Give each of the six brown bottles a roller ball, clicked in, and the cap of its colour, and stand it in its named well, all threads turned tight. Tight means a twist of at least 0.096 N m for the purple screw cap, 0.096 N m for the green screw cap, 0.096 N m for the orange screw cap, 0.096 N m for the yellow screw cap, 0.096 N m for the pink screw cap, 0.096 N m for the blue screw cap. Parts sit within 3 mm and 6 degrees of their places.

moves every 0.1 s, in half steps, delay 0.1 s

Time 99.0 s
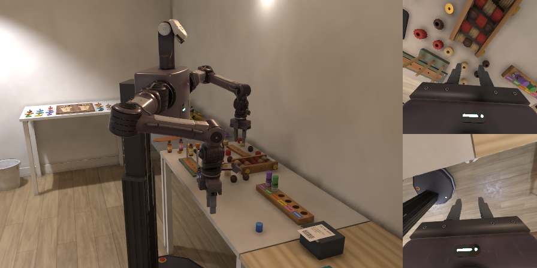C518 R506660524500600500520500402040e438571505 L552660711500600499579500439040e503571759

L496502508
L498498500
hold
hold
hold
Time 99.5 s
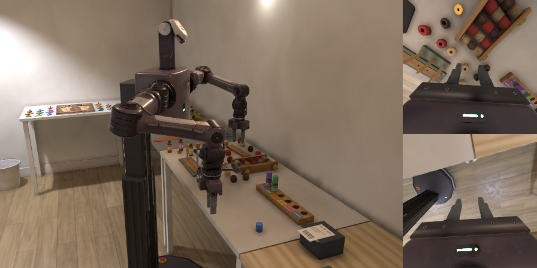C518 R507661524500600500520500402040e439571505 L551661713500600500583500445040e499572761

B500501502
B499503507
B498506514
B497509522
B497513529
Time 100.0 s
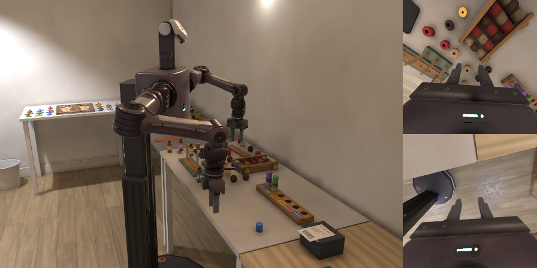C518 R510661527500600500523500403040e441571506 L549660717500600500585500447040e497572763

B496516537
B495519543
B494521550
B493523555
B492525561
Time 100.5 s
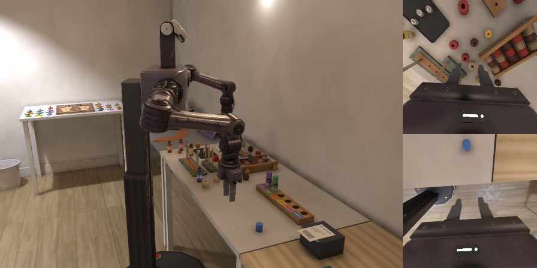C518 R526661549500600500539500408040e460571516 L534661743500600500592500462040e477572778

B491528565
B490530570
B490531574
B489532577
B489533579
